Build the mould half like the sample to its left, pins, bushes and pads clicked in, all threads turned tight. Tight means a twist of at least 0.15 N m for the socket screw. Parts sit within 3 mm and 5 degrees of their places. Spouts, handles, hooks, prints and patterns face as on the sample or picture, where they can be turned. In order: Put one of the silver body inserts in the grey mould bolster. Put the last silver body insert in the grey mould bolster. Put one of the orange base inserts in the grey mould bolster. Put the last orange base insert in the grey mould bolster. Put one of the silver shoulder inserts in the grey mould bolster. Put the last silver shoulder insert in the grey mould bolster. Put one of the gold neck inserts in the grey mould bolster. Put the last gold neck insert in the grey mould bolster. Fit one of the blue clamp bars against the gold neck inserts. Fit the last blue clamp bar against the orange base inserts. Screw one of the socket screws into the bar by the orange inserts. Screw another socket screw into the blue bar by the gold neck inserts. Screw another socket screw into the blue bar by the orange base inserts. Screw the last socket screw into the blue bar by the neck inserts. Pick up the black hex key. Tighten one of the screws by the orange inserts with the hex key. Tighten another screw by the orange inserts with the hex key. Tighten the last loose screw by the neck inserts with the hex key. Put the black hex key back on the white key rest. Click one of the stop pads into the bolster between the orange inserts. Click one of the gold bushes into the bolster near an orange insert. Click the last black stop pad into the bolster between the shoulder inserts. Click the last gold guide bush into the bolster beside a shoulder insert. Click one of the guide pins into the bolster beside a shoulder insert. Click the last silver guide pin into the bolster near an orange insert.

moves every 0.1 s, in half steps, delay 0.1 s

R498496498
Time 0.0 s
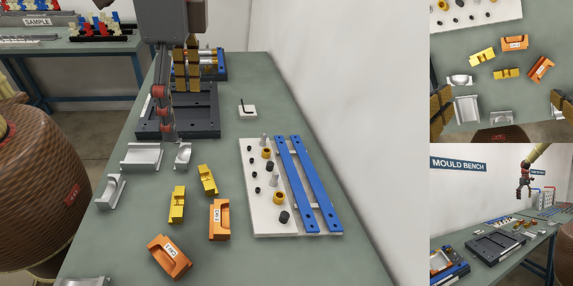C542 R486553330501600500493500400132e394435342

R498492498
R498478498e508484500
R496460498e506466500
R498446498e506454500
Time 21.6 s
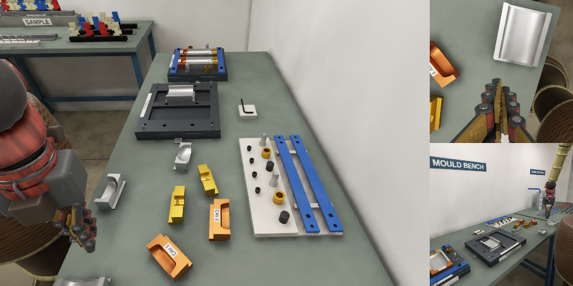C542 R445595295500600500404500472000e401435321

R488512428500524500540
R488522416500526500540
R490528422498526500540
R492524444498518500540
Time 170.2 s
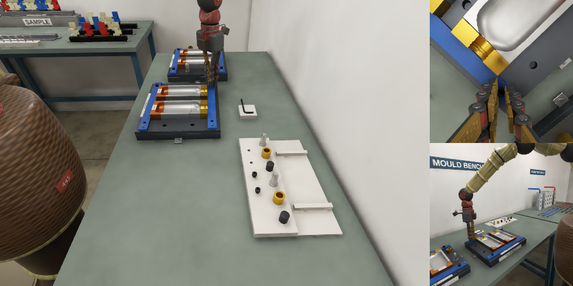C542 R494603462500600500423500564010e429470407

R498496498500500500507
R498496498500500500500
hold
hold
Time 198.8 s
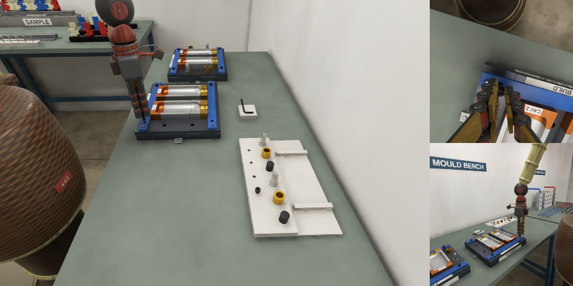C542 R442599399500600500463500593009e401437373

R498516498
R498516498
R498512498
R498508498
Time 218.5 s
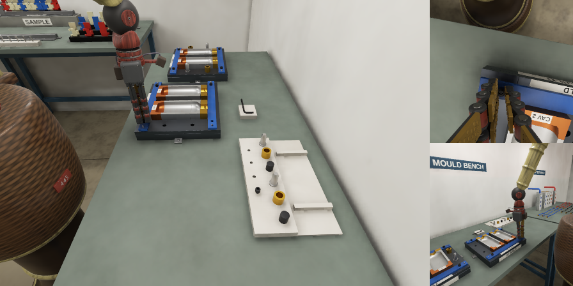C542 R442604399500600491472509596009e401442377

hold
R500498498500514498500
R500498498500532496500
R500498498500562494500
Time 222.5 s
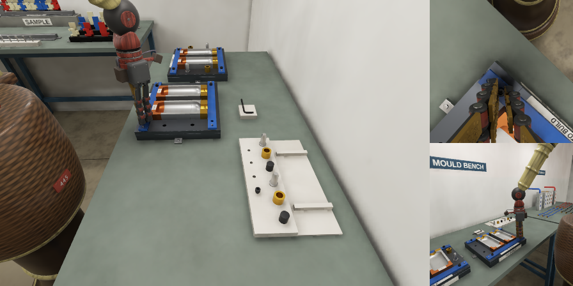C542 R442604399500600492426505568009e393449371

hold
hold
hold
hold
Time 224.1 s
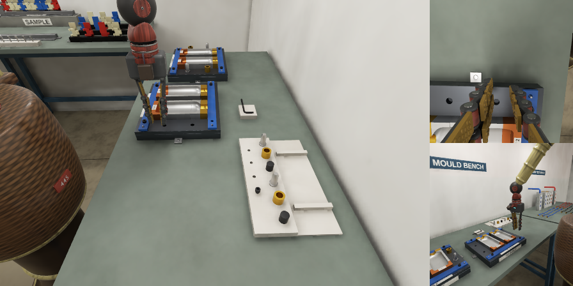C542 R460596386500600494405498470025e399446364

R558496454502394506500
R556498454500394506500
R558498456500394504500
R556498456502394504500
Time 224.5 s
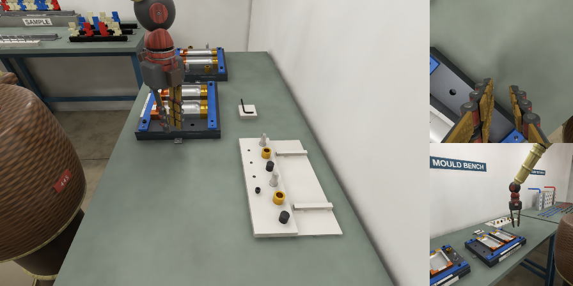C542 R472596377500600495450495413025e407447361

R558496454502394504500
R556496454502394504500
R558496454502394502500
R556496456502394502500
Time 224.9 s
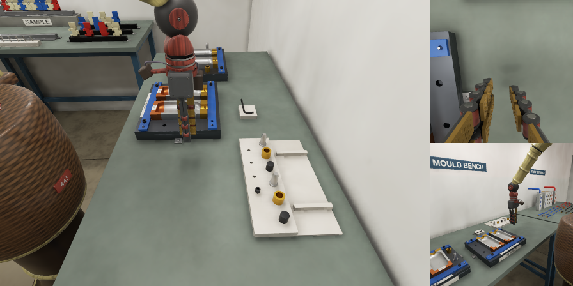C542 R484596368500600496523497403025e415450356

R556496454500394502500
R556496454500394502500
R558496454502394502500
R558498454502394502500
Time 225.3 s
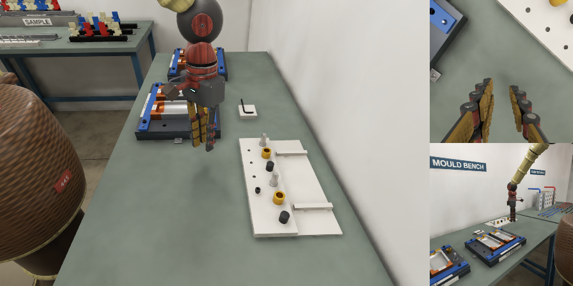C542 R496596359500600497583499444025e423453352

R558496454502394500500
R556496456502394500500
R556496456502394500500
R556498456500394500500
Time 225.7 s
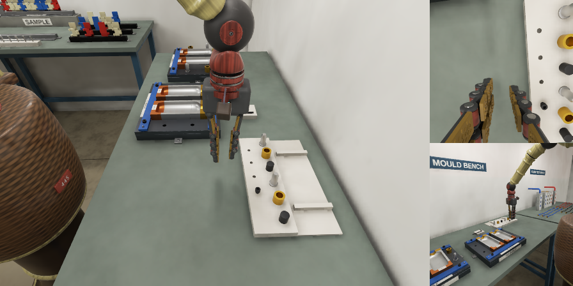C542 R508596350500600499599500515025e430457348

R558496454502394500500
R558496454502396500500
R550502458502406500500
R542510466502420498500
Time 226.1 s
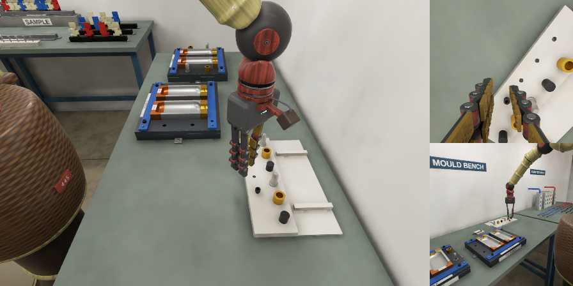C542 R520596341499600500563501578025e438463343

R530514476502442498500
R516516486500464498500
R506508492500482498500
hold
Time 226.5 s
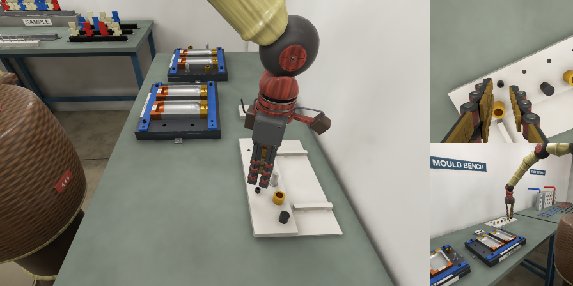C542 R526599336499600500531500595025e442467341

R498496498
hold
hold
hold
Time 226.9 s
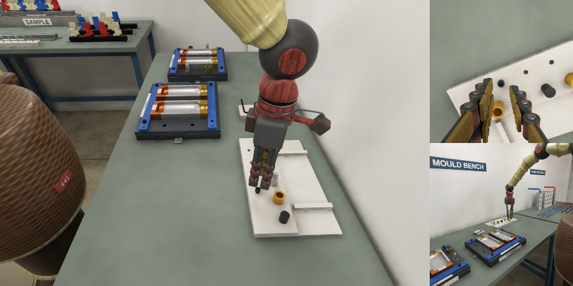C542 R526600336500600500530500596025e441467341

R498498498
R498504498
R496514498
R496526498
R498532498
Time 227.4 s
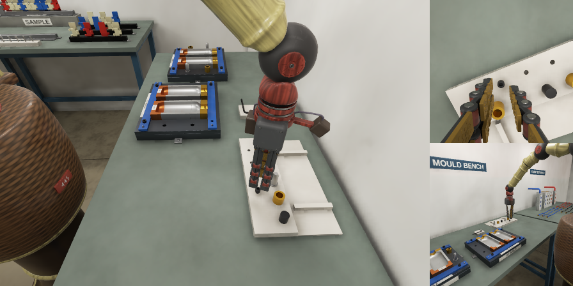C542 R526602336500600500530500596025e442469341

R498534498
R498524500
R496514500
hold
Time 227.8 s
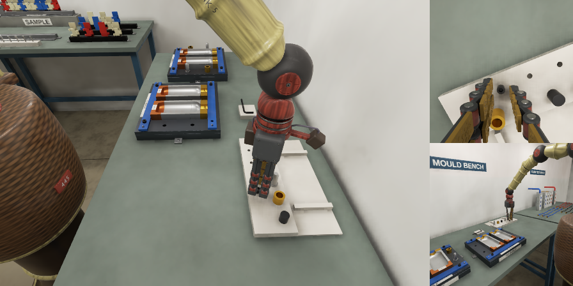C542 R526608336500600500530500595025e444472341

R496498498
R496496498500500500476
R498498498
R498498498
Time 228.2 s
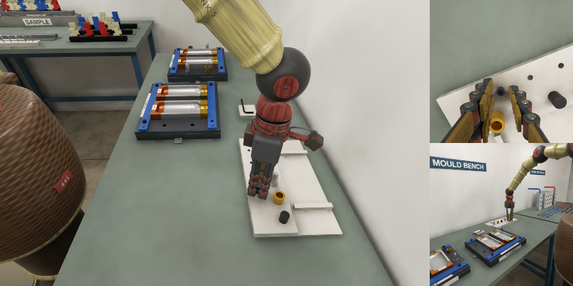C542 R526609336500600500530500595025e445473341

hold
hold
hold
hold
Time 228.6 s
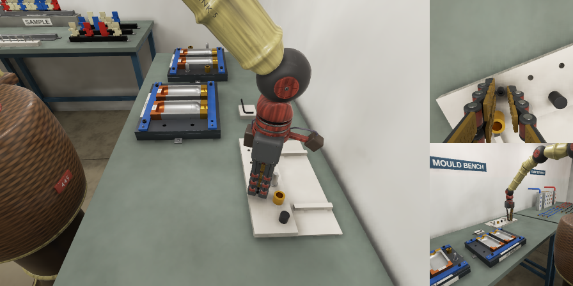C542 R526609336500600500530500595011e445473341

hold
hold
hold
hold
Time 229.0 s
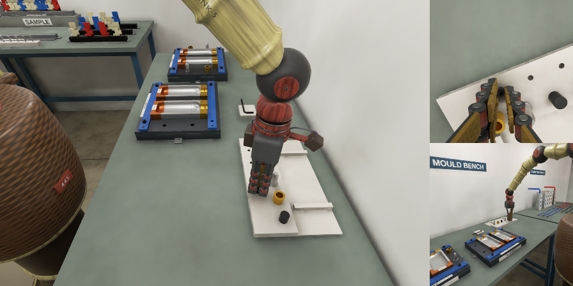C542 R526609336500600500530500595010e445473341

hold
R498492498
R498484498
R498472498
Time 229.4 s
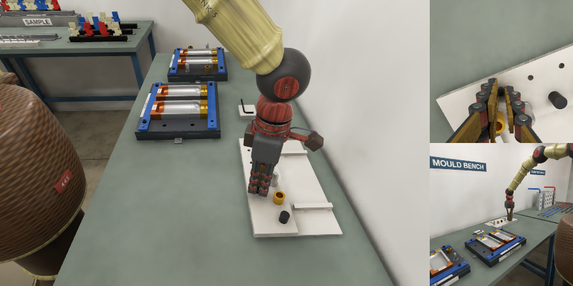C542 R526609336500600500530500595010e444473341

R496462498
R496450500
R496440504
R490442518500496500500
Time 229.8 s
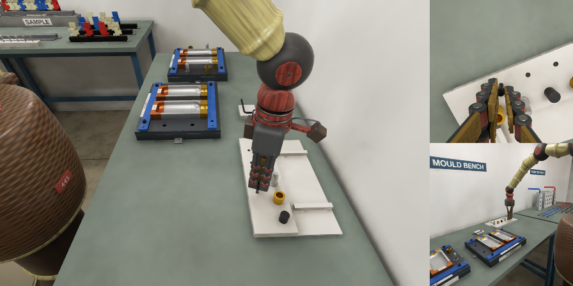C542 R526601336500600500530500595010e441466341

R480454536500492500500
R468472564500484500500
R458486588500480500500
R448496606500476502500
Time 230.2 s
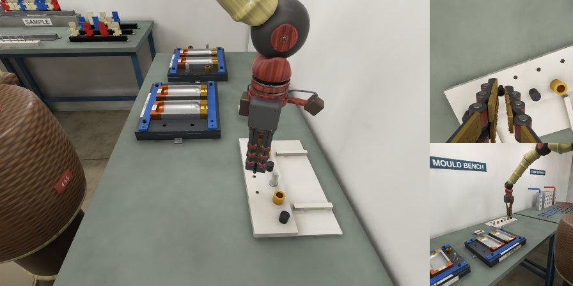C542 R523593344501600500524500597010e437461345

R444498614500474502500
R442496618502474500500
R442496616502474500500
R440496616502474502500
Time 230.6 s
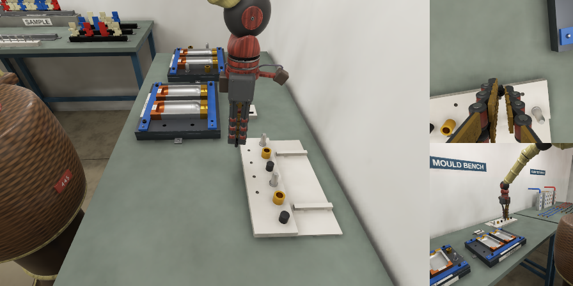C542 R511593370501600499505501600010e430456359

R444496614502474502500
R448496606502476500500
R454500592502478500500
R466508566502484500500
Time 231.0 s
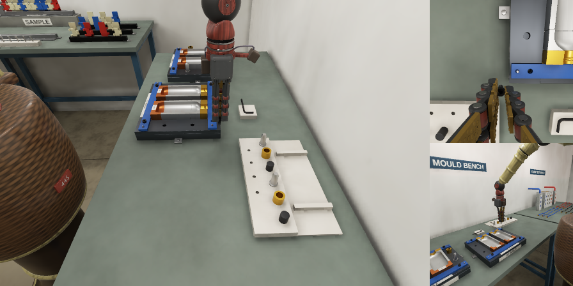C542 R500593393501600499487501599010e424454370

R478516542502490502500
R490518518
R496514506502498500500
hold
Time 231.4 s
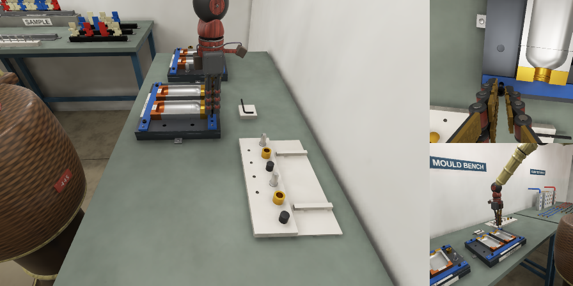C542 R497596401500600500480500598010e425455373

hold
hold
hold
R498498498
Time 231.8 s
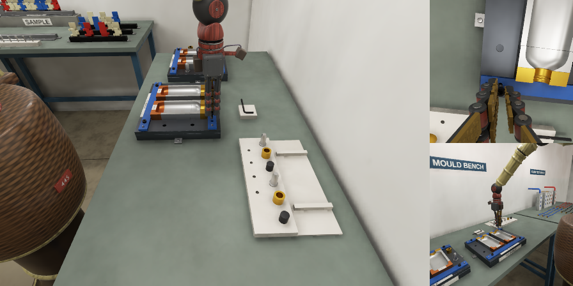C542 R497597401500600500480500598010e425456373

hold
hold
hold
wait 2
R500500498
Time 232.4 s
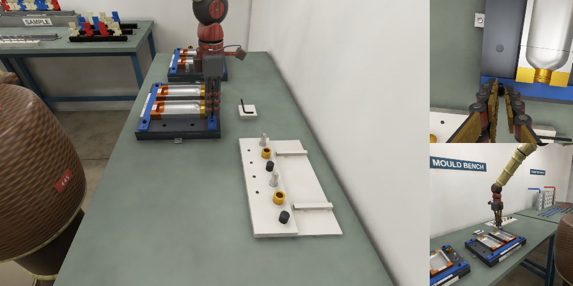C542 R497598401500600500480500598010e425456373

R500504498
R498510496
R498514498
R498516498
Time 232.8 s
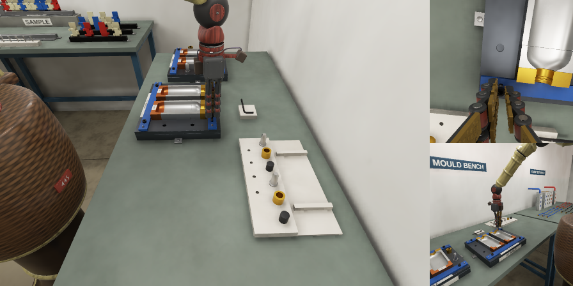C542 R497600401500600500480500598010e426458373

R498514498
R498512498
R498508498
hold
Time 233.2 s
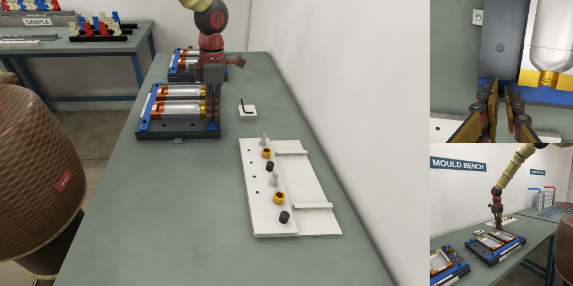C542 R497603401500600500480500598010e427459374

R498502498
hold
hold
R498500496500510500500
R498496496500526500500
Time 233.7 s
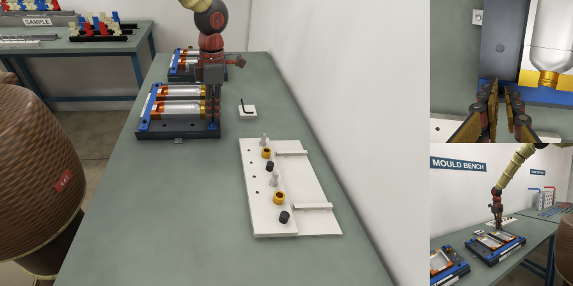C542 R497603401500600500480500598010e428459374

R498496496500550498500
R498496496500572498500
R498496496500594500500
R498496496500610500500
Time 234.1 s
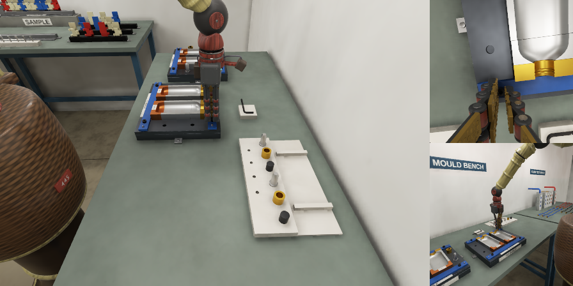C542 R497603401500600500520500598010e427459373

R498496496500620500500
R498496496500622500500
R498496498498622500500
R498496498498622500500
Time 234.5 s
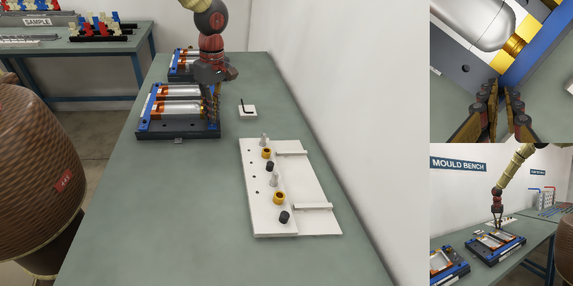C542 R497603401500600501586499551010e428459373

R498496498500622500500
R498496498500622500500
R498496498500622500500
R498496498500620500500
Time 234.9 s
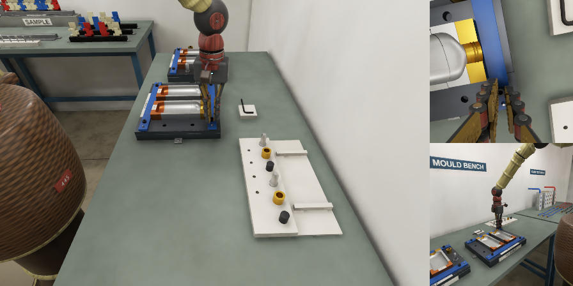C542 R497603401500600500598500478010e428459374

R498496498500622500500
R498496498500622500500
R498496498500622500500
R500496498500622500500
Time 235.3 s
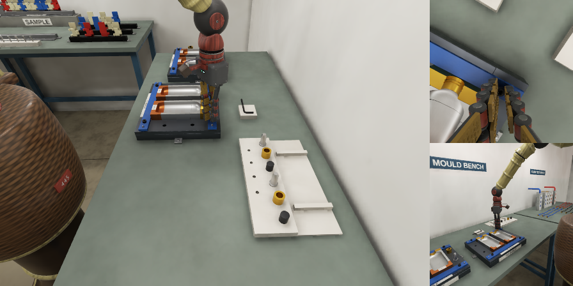C542 R497603401500600500538500407009e428459373

R500496498498622500500
R500496498498622500500
R500496498500622498500
R500496498500622498500
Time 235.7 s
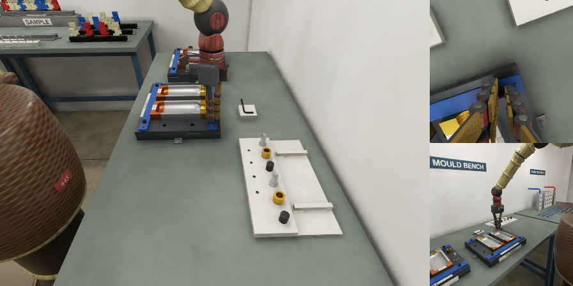C542 R497603401499600500454500411009e428458374

R500496498500622498500
R500496498498622498500
R500496498498622498500
R500496498498620498500
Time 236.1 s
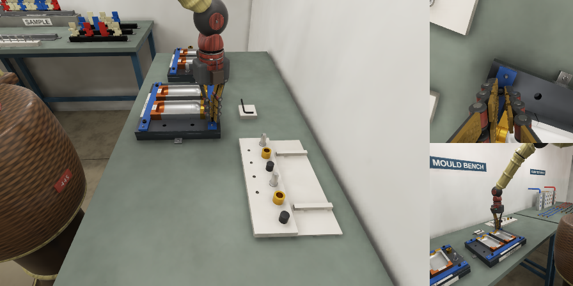C542 R496603401500600500406500466009e428458374

R500496496500620498500
R500496496500618498500
R498496496500606498500
R498496496498590500500
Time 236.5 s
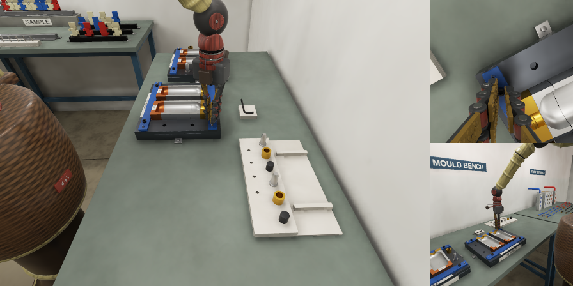C542 R497603401500600501412500548009e428458374

R498496496498564500500
R498496496498540500500
hold
R498496496500506500500
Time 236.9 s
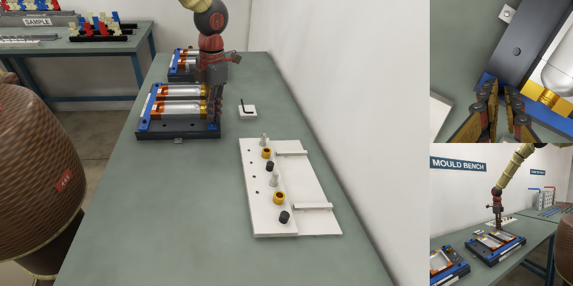C542 R497603401500600500447500585009e428458374

hold
hold
R498496496498498498510
R498496496498498498508
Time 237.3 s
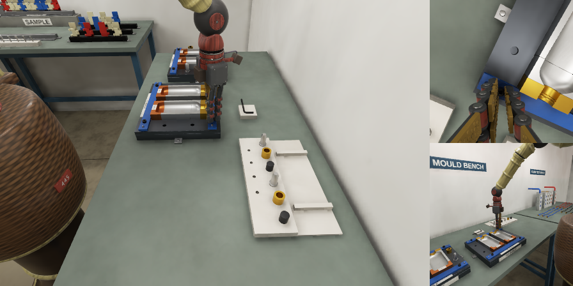C542 R497603401500600501448499585009e428458374

hold
hold
hold
hold
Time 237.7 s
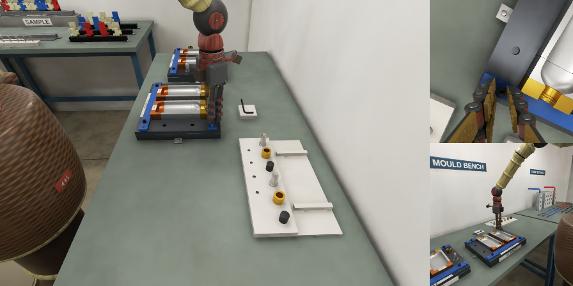C542 R497603401501600500447500585017e428458374

hold
R496494498
R496490498
R498486498
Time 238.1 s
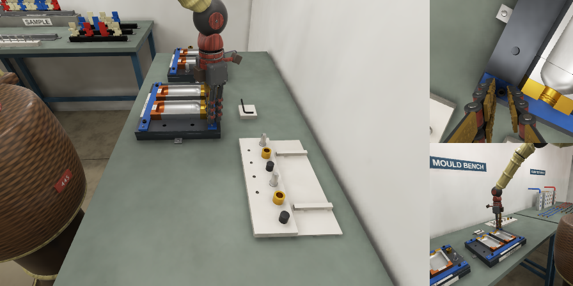C542 R497603401500600500447501585017e428458374

R498486498500498500500
R498488498500484500500
R498490498500464500500
R500492498500432500500
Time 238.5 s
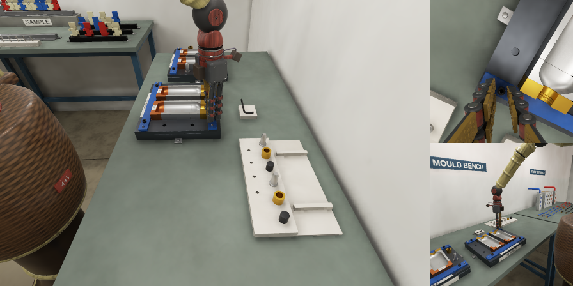C542 R496601401500600500444501583017e427457374

R498494498500404502500
R498496498500386502500
R498496498498380502500
R498496498498378500500
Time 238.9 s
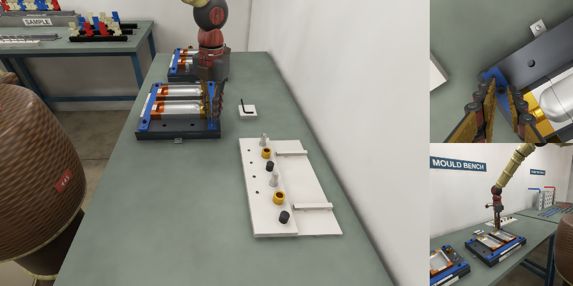C542 R497601401500600499403500526017e428457374

R498496498500378502500
R498496498500378502500
R498498496498378504500
R498498498498378504500
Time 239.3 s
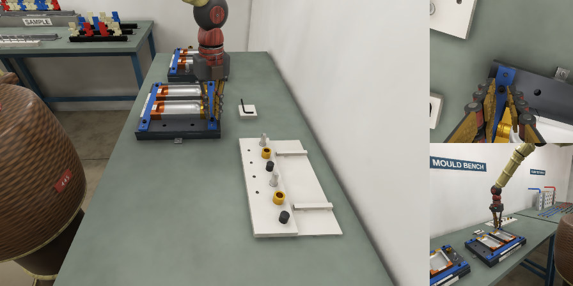C542 R497601401501600498418499443017e428456374

R498496498498380504500
R498496498500380504500
R498496498498378504500
R498496498498378504500
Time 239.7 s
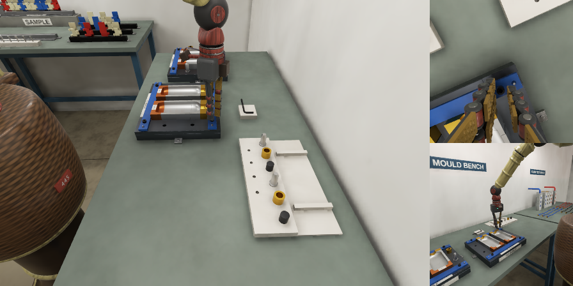C542 R497601401500600497489497401017e428456375

R498496500498378504500
R498496500500378506500
R498496500498378506500
R498496498498378506500
